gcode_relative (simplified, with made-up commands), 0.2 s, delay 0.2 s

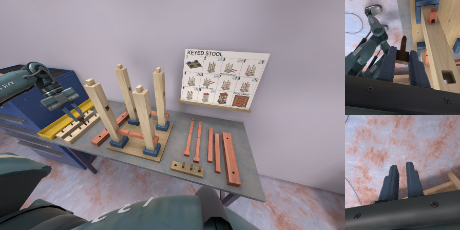R 199 -429 352, 0 -1 -100, 97 -24 0, 14. L 380 534 284, -5 -40 -91, 93 -35 10, 21. Base. Head 15 41. Camera 111 22 632, 73 20 -65, 26 -97 0

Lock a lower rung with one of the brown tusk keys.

T2 G91 G1 X22.5 Y-14.3 Z-28.5 A-1.1 B2.4 C6.2 S0.2
